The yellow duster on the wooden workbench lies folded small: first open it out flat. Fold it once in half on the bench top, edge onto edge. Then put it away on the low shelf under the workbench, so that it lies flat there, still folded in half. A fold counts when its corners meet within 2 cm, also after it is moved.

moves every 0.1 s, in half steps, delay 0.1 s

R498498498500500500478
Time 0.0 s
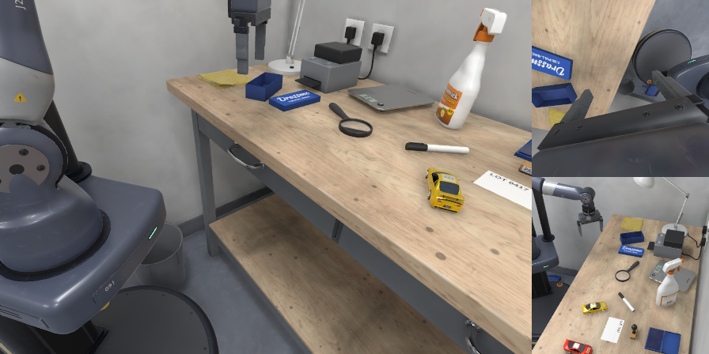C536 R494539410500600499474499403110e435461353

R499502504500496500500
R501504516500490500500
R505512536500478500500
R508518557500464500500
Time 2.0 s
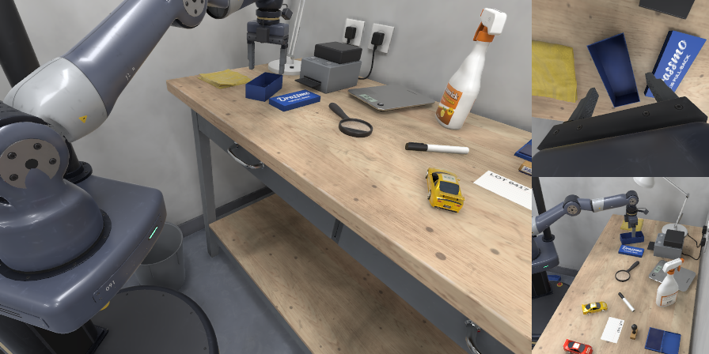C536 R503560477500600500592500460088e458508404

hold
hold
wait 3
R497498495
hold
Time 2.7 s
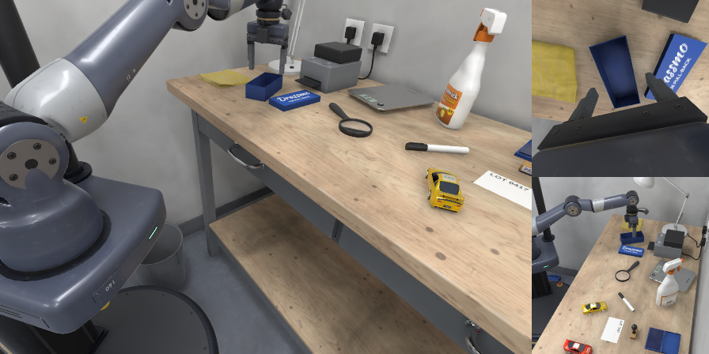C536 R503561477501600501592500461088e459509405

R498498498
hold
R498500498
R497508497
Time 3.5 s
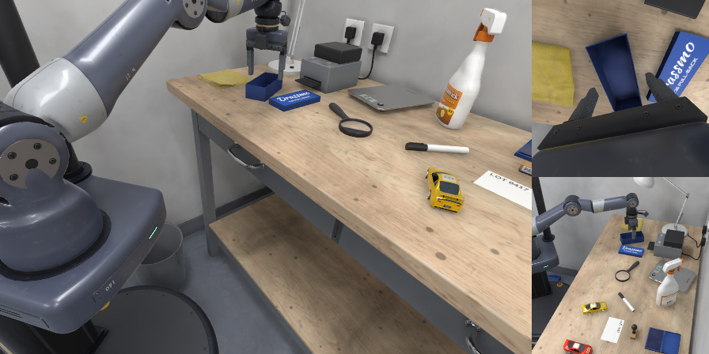C536 R503566477500600500592500460088e458508405

R498540498
R498532498
R498520498
R498510498
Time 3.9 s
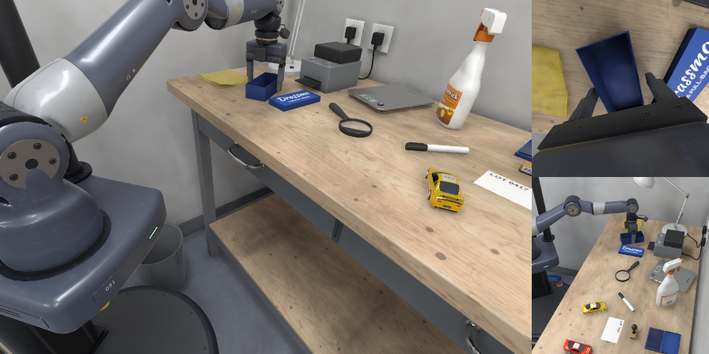C536 R502574477500600500591500459088e458509405

hold
hold
R500498498500500500495
hold
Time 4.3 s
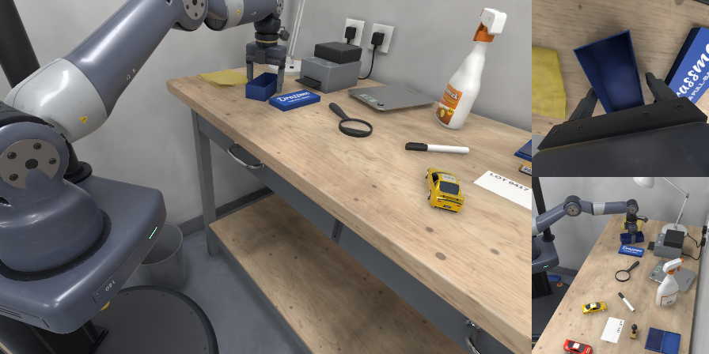C536 R502574477500600500591500459087e458509405

R498498498500500500495
hold
R498498500500500498495
hold
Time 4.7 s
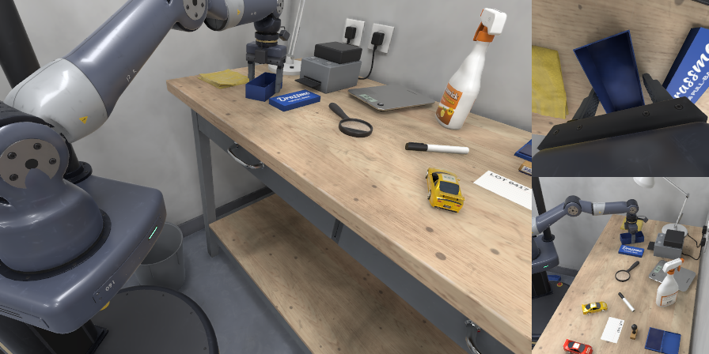C536 R502574477500600500591500459074e458509405

R498498498500500500495
hold
R500500498502500500495
hold
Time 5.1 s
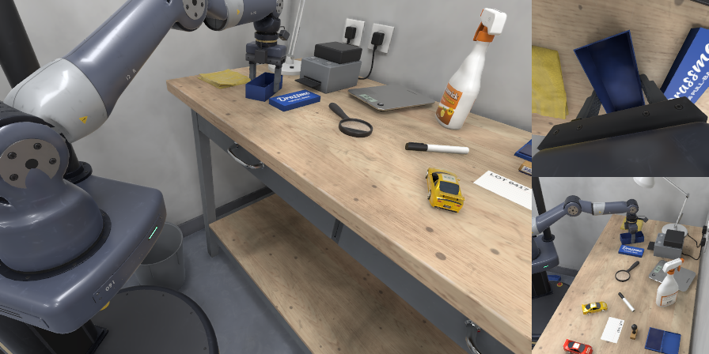C536 R502574477500600500591500459065e458509405

R498500498500500500495
hold
R498498498500500500495
R498498498500500500504
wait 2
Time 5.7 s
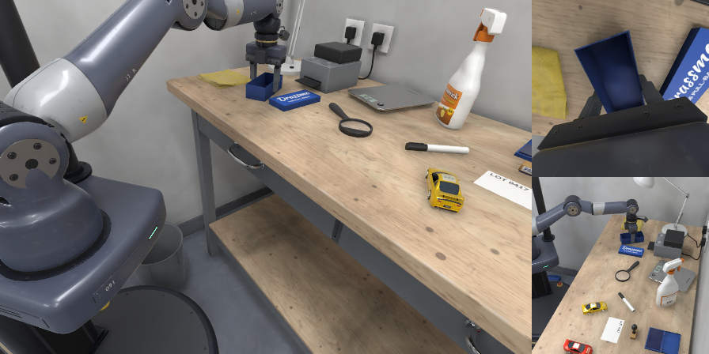C536 R502574477500600500591500459063e458509405

R500488498
R499476494
R494468478500494500500
R491466457500486500500
R486476432500478500500
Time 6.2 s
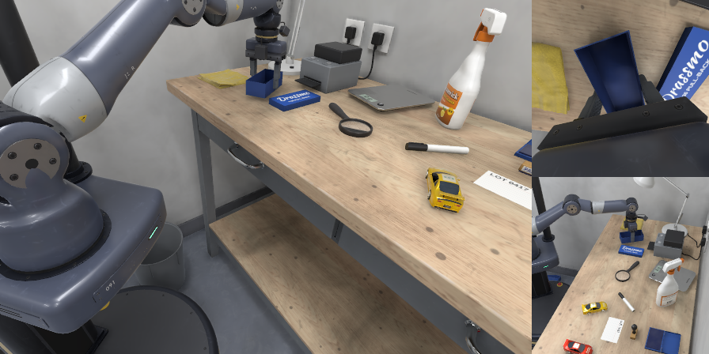C536 R502571475500600500592500461063e458505403

R482490412500472500500
R484496402500470500500
R487496399500468500500
R495498399498466500500
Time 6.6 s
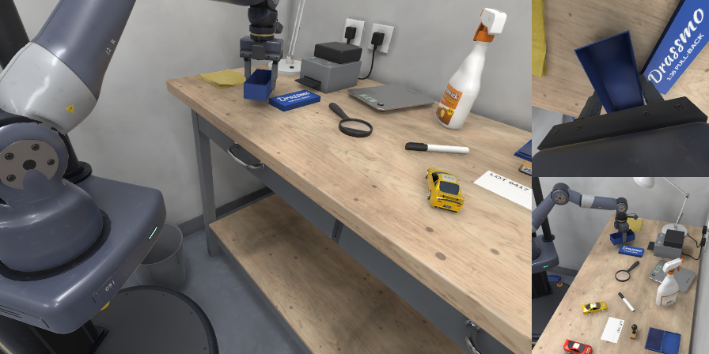C536 R499568458500600501598500480063e453486390

R503500400498466500500
R515500401498468500500
R523500403500468500500
R530502406500468500500
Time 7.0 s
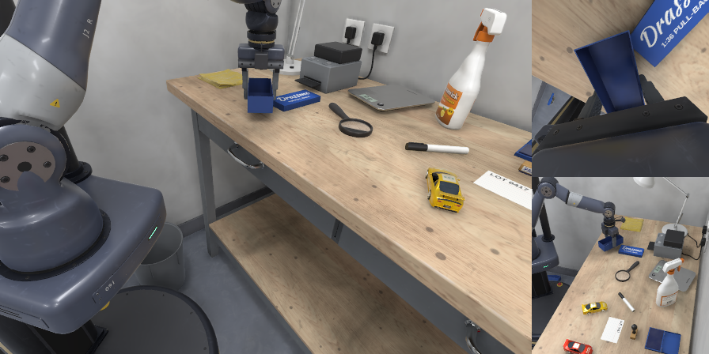C536 R500568436500600500600500505063e450475376

R534502407498468500500
R535502413498470500500
R531504423498474500500
R522514445500482500500
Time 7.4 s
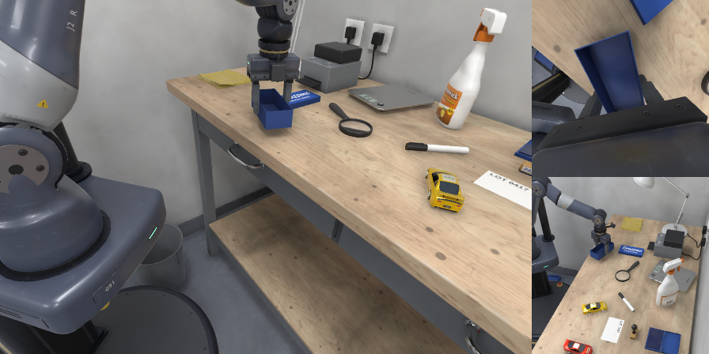C536 R507568417500600500596500529063e451470366

R511524468500490500500
R503526484
R501522494500498500500
R500512498
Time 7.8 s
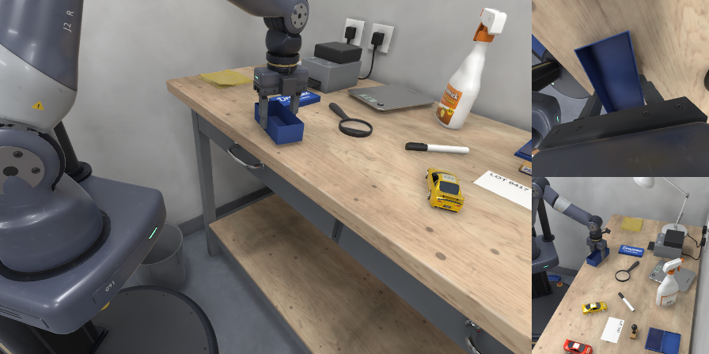C536 R510573409500600500593500537063e453471364

hold
hold
R498498498500500500517
hold
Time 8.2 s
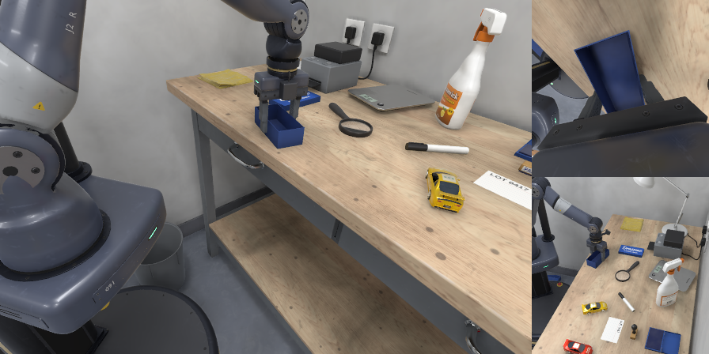C536 R510574409500600500593500538063e454471364

hold
hold
R498496500
R498486500
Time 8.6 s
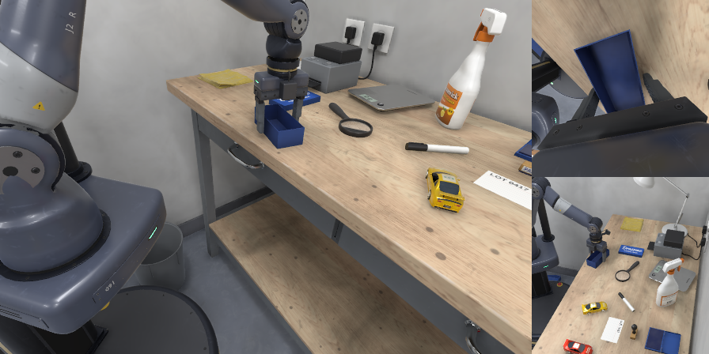C536 R510574408500600500593500538080e454471364

R498472498
R500452498
R498438502
R488436516500498500500
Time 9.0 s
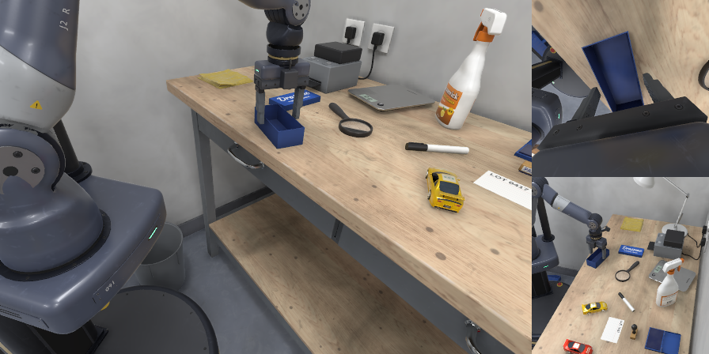C536 R510567409500600500593500538080e452469363

R476444534502496500500
R462464561505494503500
R449480583507492504500
R443492594507490504500
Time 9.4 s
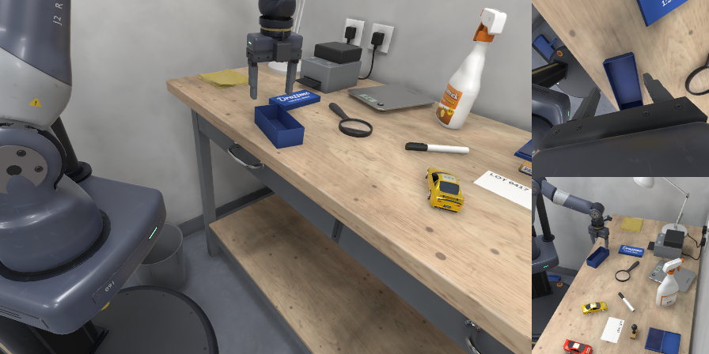C536 R504557419498600502591500541080e447467363

R440492598507490504500
R443494596507490506500
R443496596507490506500
R443498596507490506500
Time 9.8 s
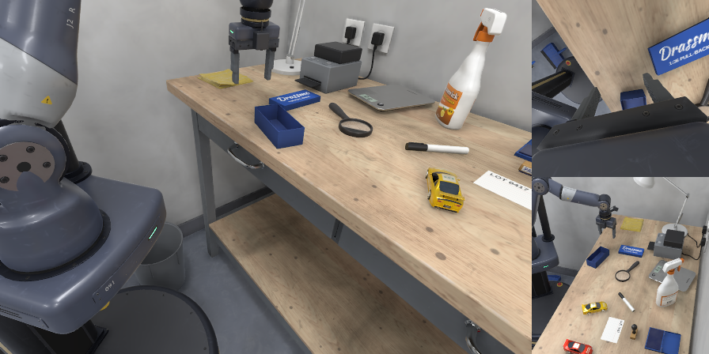C536 R490555443495600507587501549080e445471374

R443500596509490504500
R443506594509490504500
R443508592507490504500
R446510591507490504500
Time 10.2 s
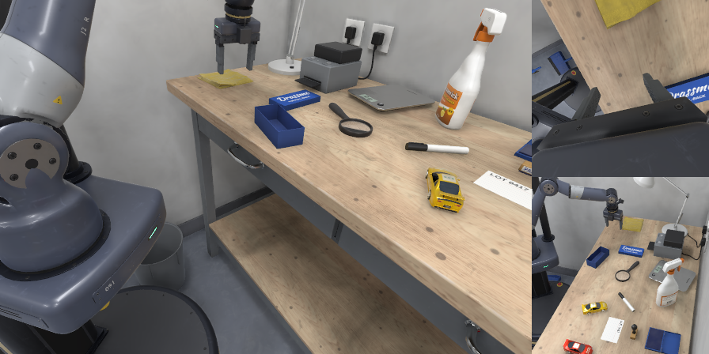C536 R479556462491599512584501554080e444476382

R446512591507490506500
R446514591509490506500
R446516589509490504500
R450514581507492504500
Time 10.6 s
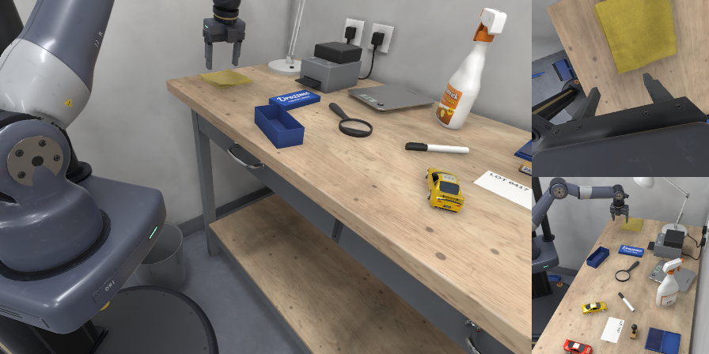C536 R468559482487598516579501561080e443485395

R456512570505494503500
R469506549505496503500
R482502529504496501500
R493500513502498500500
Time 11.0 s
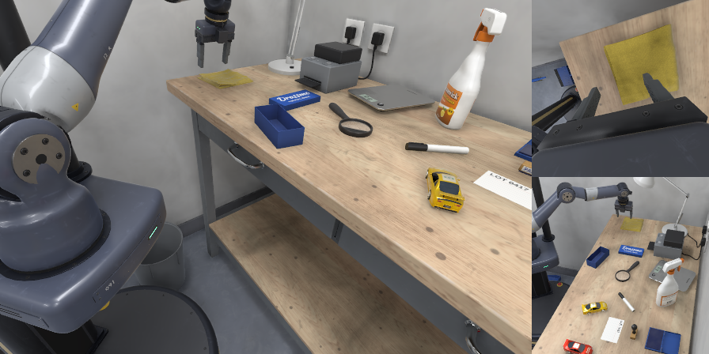C536 R460562496484597519577500564080e441496405

hold
hold
hold
hold
R498508498493500494460
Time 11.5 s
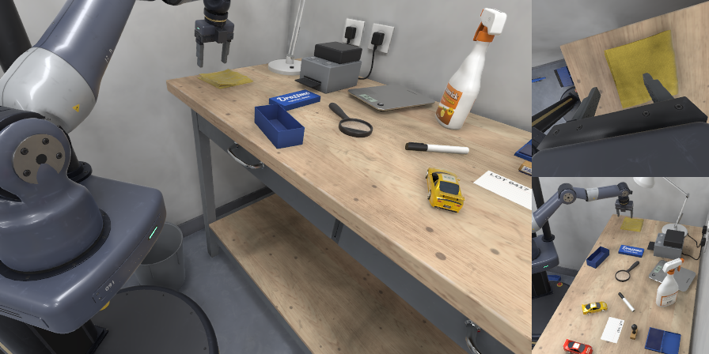C536 R459562497484597519576500565080e441498406

R498518498486500487460
R498528500479500481460
R500530498478500481460
R498536498483500486464
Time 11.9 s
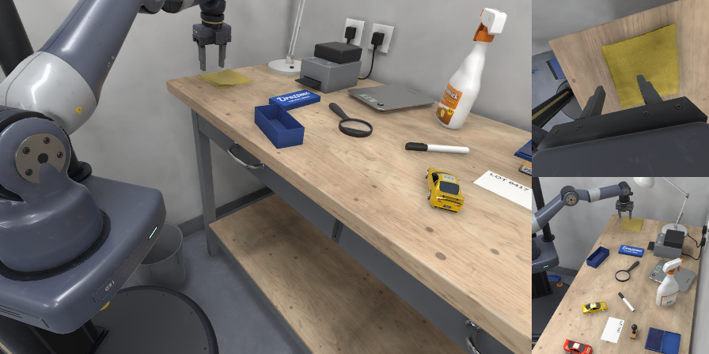C536 R459567497494600507576500565055e439504411

R501536496490500490500
R501532496493500494500
R498524498
R498520498
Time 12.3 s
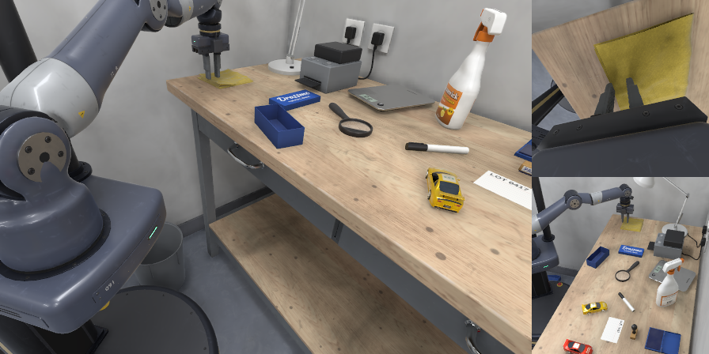C536 R459574497500600499576500565024e437512415

R500514498
R500506498
hold
hold
R491502492
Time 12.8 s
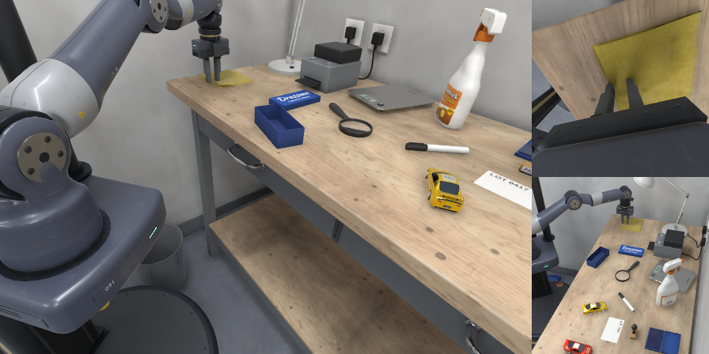C536 R459576497500600499576500565024e437513416

R483502484502502500500
R471502475500504500500
R462502467500504500500
R459502464500504500500
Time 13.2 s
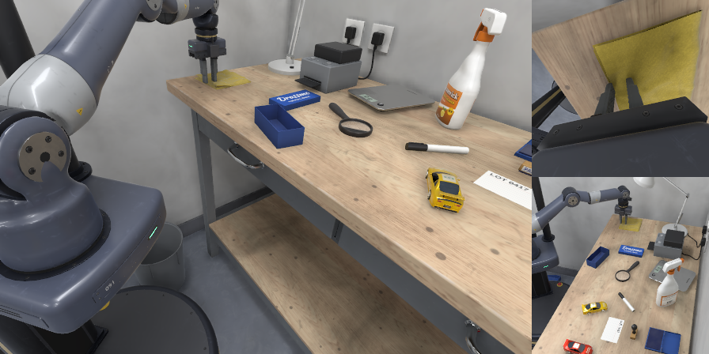C536 R455576495500600500577500564023e435506413

R459502463500506500500
R459502464500506500500
R460502465
R467502471500502500500
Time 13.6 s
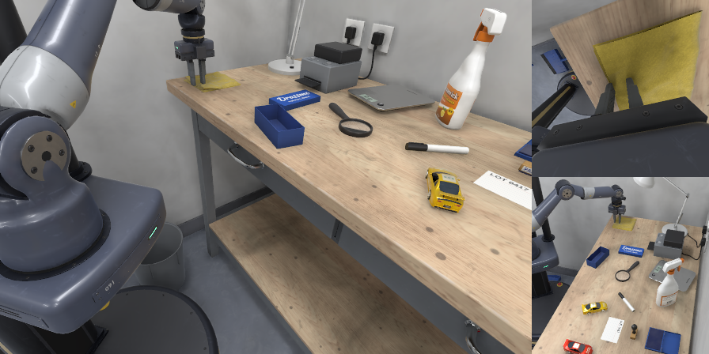C536 R447576488500600500580500561023e430495407

R478502479500504500500
hold
R495502495
hold
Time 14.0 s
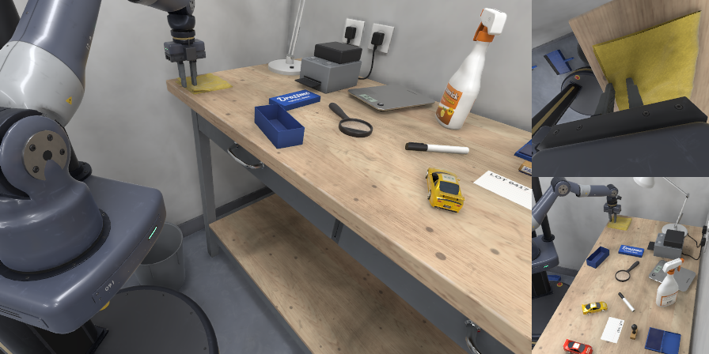C536 R442576484501600500581499559023e428491404

hold
R498502498500500502497
hold
R500502498500500500497
hold
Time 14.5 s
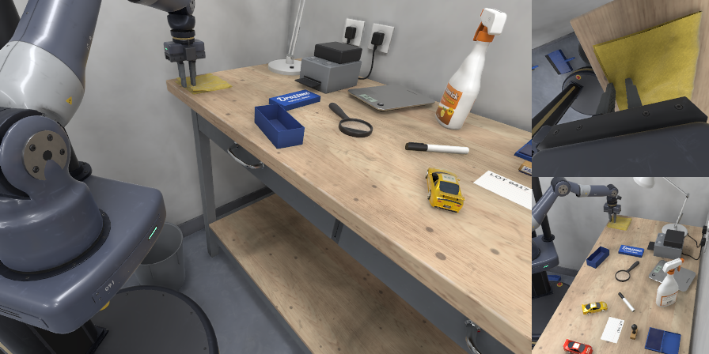C536 R441576483500600500581500559021e428491404

R500502498500500500497
hold
R500502498500500500497
hold
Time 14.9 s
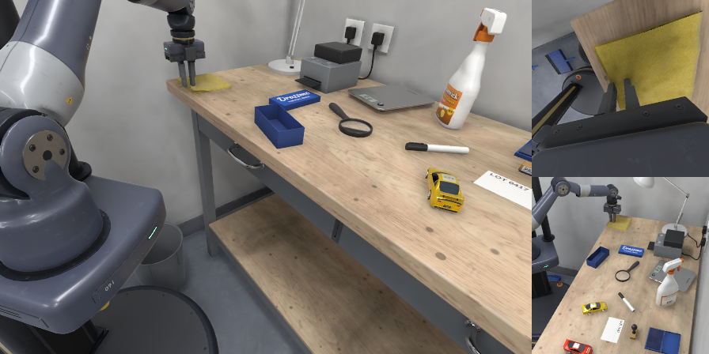C536 R441576483500600500581500559016e428491404

R502502498500500500497
hold
R500502498500500500497
R500502498
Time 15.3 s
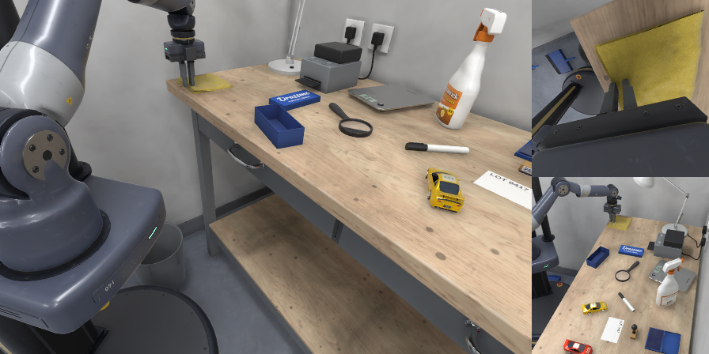C536 R441576483500600500581500559011e428491404

R500502498500500498497
hold
hold
hold
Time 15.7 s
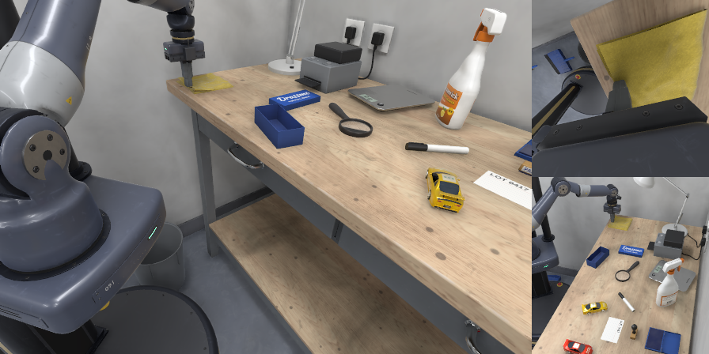C536 R441576483501600500581500559000e427491404

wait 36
R504492501
R506482501
R506474501
R504472501
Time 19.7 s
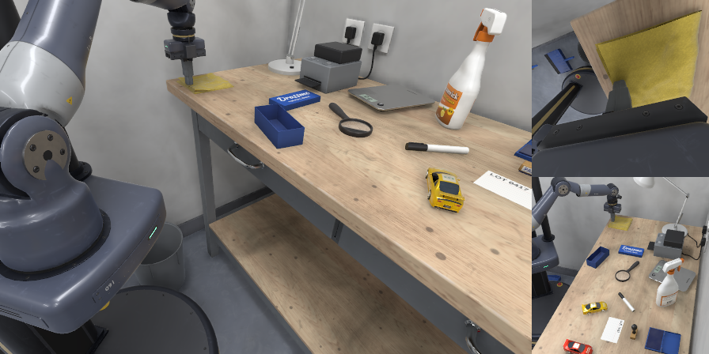C536 R442574484501600499581500559000e428491404

R502482500
hold
hold
hold
R504506499502502500525
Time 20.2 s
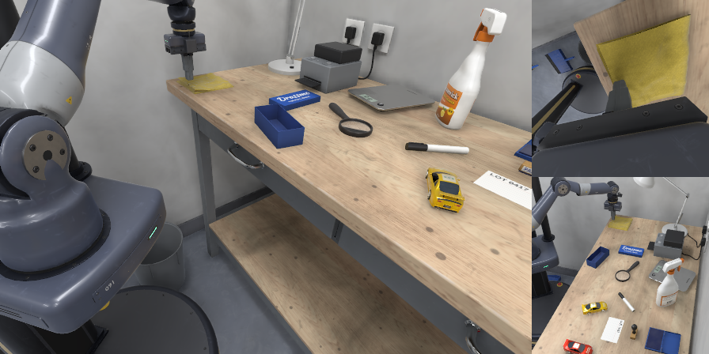C536 R442571484501600500581500559000e428490404

R508514502
R508518502500502502500
R504520499
R500518498
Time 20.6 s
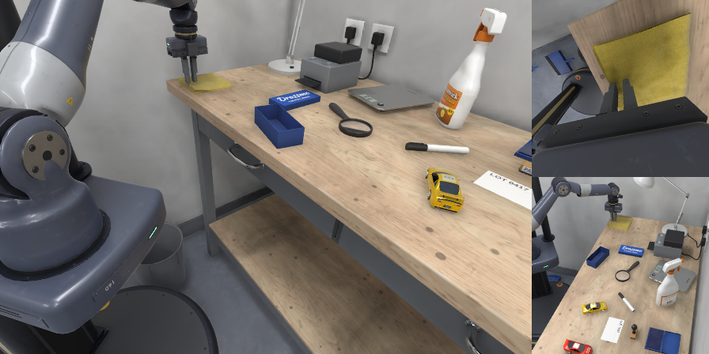C536 R443574485500600500581500558016e429491405

R500514498
R500508498
hold
hold
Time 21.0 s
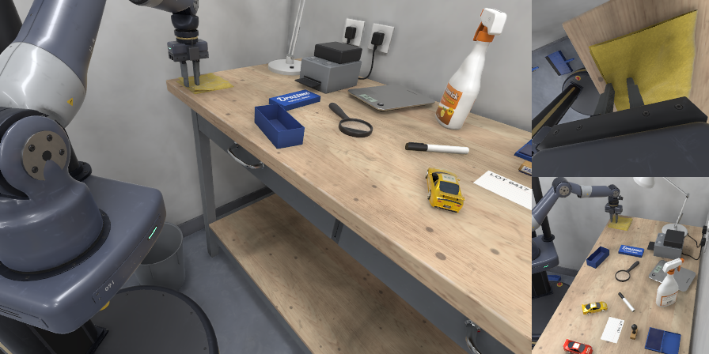C536 R444576485500600500582500558025e429492405

R500506498500500498497
hold
hold
R500506498500500500497
hold
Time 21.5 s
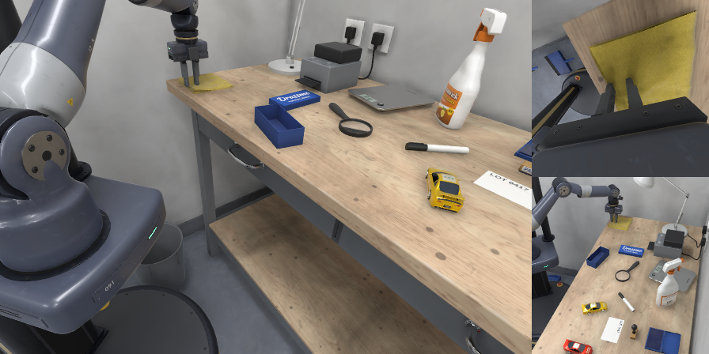C536 R444576485500600500582500558020e429492405

R500506498500500500497
hold
R502506498500500500497
hold
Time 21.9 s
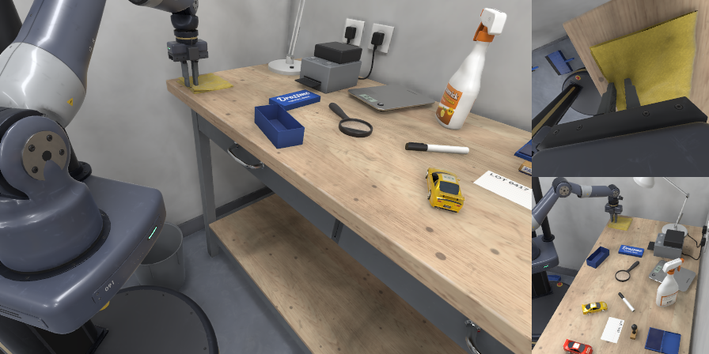C536 R443576485500600500581500558015e429492405

R502506498500500498497
hold
R500506498500500500497
hold
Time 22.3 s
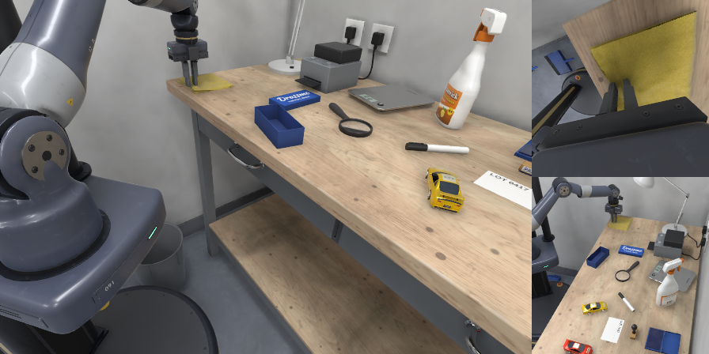C536 R443576485500600500581500558011e429493405

R502506498502500500497
hold
R503506497500500498497
hold
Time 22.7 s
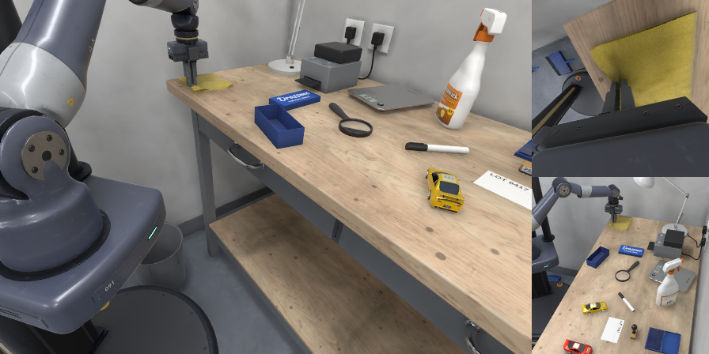C536 R443576485500600500581500558003e429492405

hold
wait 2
R504494499500500500507
R511482504
R522470513
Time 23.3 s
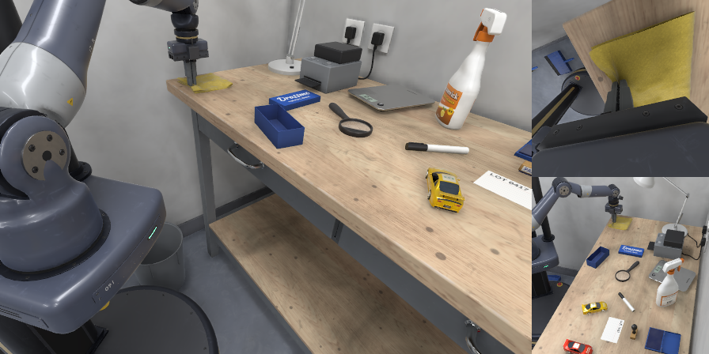C536 R445575486500600500581500558002e429493405

R532466521
R543470530502500500500
R552476536504500499500
R557482539511500496500
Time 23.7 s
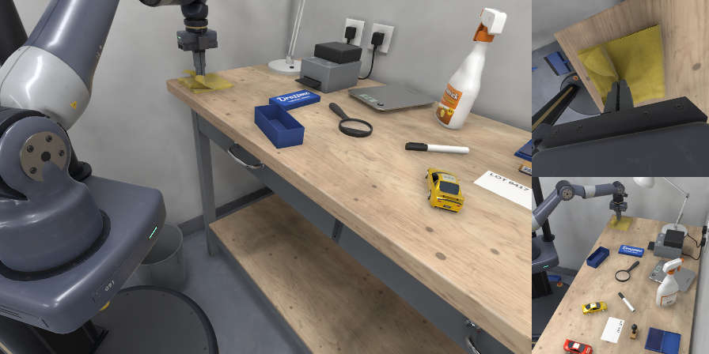C536 R452569491500600501581499558002e432497408

R559488541517500496500
R559492541520500494500
R559496541520500492500
R559498541522502492500
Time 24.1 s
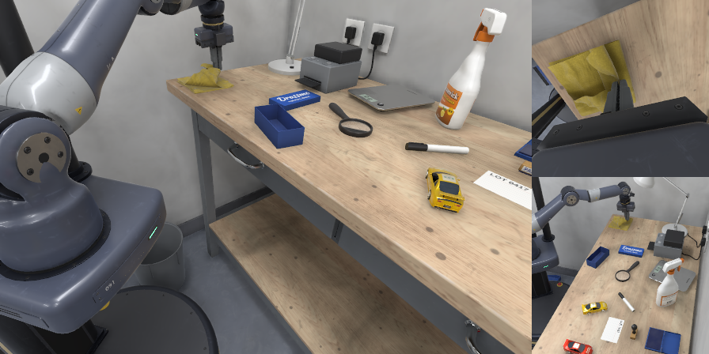C536 R465567500504599512581490557002e438504411

R561500542522502492500
R561506542522500491500
R559510541523500489500
R557514541523500489500
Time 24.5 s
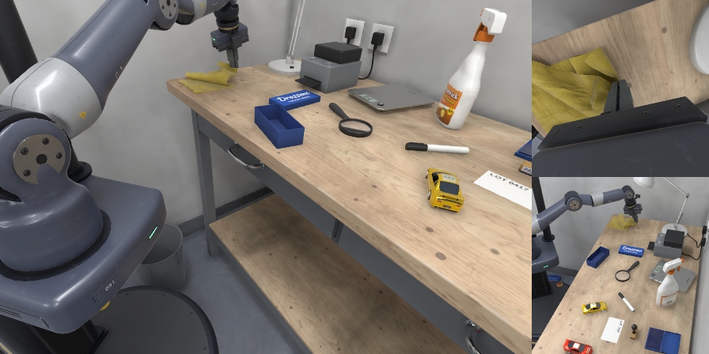C536 R478568510510595528580476554002e443511413

R555520538522500491500
R548522535521500490500
R537518526516500491500
R529516518511500494500
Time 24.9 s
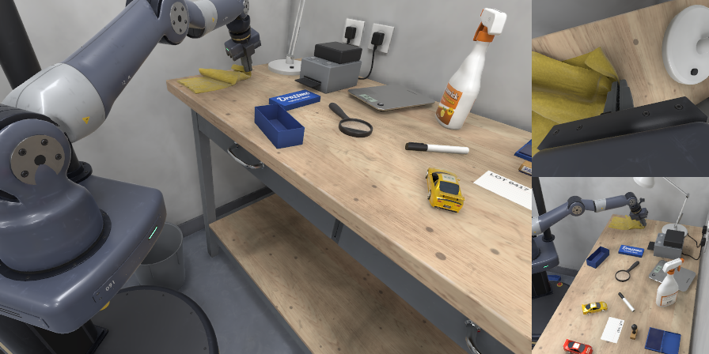C536 R489573518517589542578462550002e447517414

R520512512509502496500
R509508506
R502500500502500498500
hold
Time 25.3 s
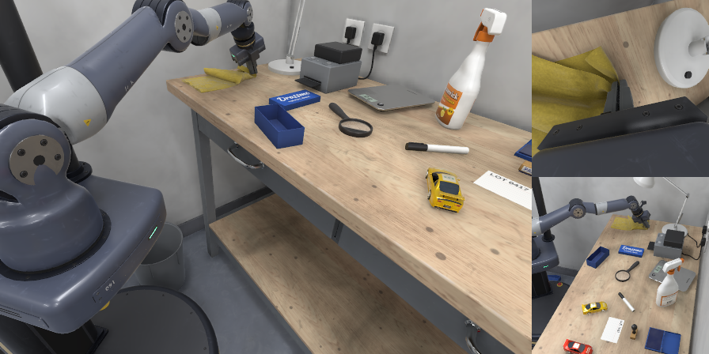C536 R493575521520586546577457547002e449521415

hold
hold
R499498496500500500522
R498494498
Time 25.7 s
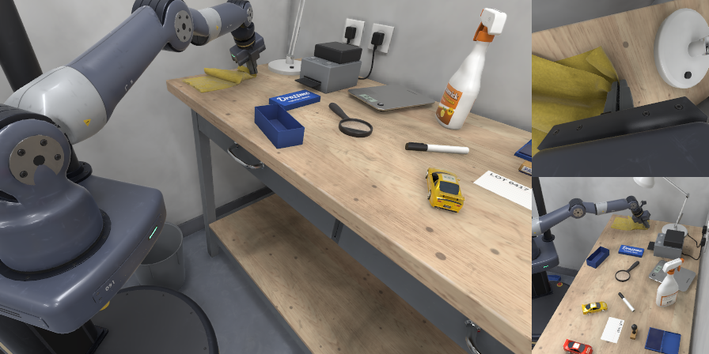C536 R493575521520586547577457547003e449521415

R498484498
R497472495502500500500
R490452492503508503500
R480446488501516504500
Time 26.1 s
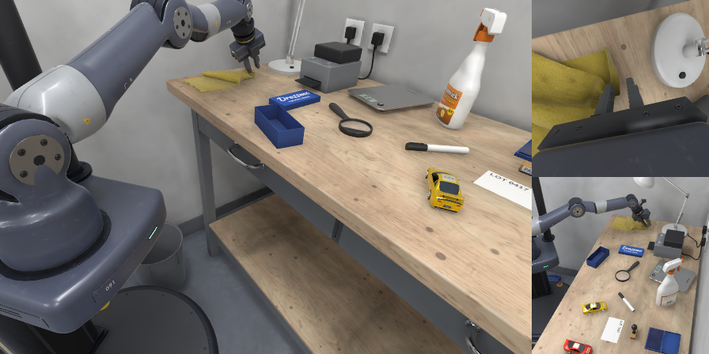C536 R493571520520586547578457546024e449519414

R469458483498526508500
R463480480496532511500
R460494477493534513500
R460498477493536513500
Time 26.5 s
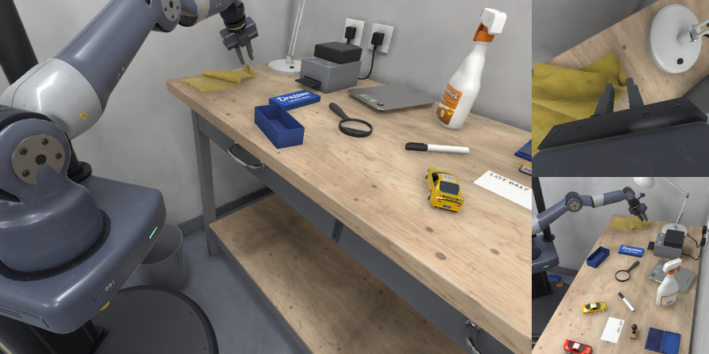C536 R486563517523588541588463530024e444512413

R460498477495536513500
R458498477495534513500
R458500477493534515500
R458500479493534513500
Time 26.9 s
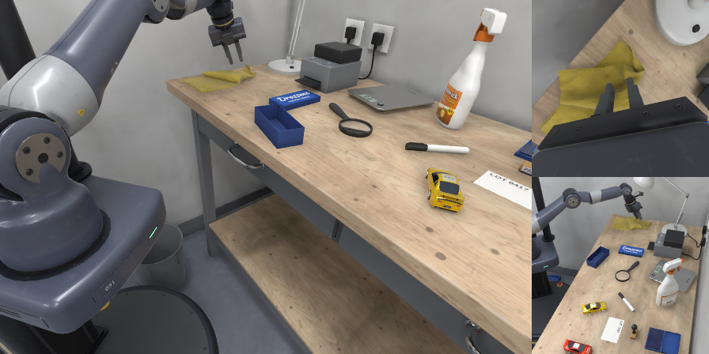C536 R477563513524592531596473506024e439508413

R460500477493534513500
R458498477495534513500
R458498477495534513500
R458498477493536515500
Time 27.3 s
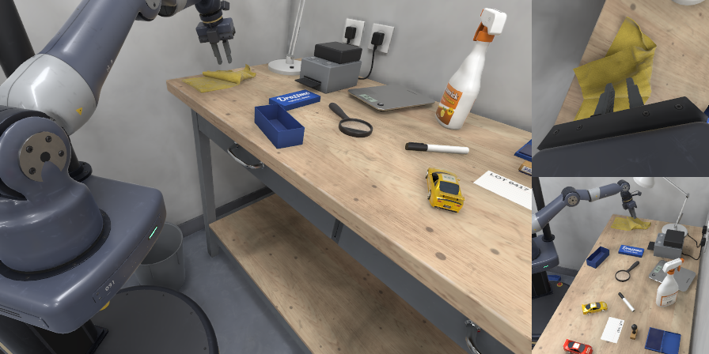C536 R467564508521595521597483481024e435507413

R458500479493536515500
R458500479495534513500
R458498477495534513500
R456498476493534513500
